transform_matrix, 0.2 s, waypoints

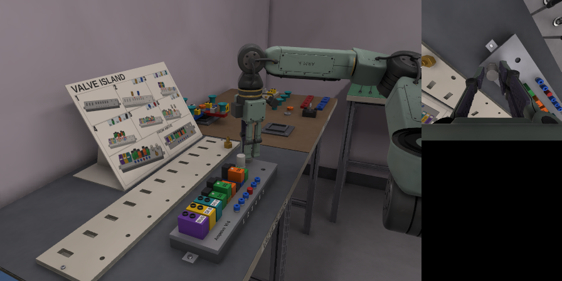R 611 -216 72, 0 0 -100, -74 67 -1, 30. Base. Camera 333 535 425, 43 -82 -38, -89 -46 -2
matrix: -0.668 -0.744 0.005 0.611 -0.744 0.668 -0.005 -0.216 0.000 -0.007 -1.000 0.072; gripper: 0.030
base: 0.000 0.000 0.000

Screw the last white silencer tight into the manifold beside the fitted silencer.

matrix: -0.624 -0.782 0.005 0.611 -0.782 0.624 -0.005 -0.216 0.001 -0.007 -1.000 0.072; gripper: 0.032
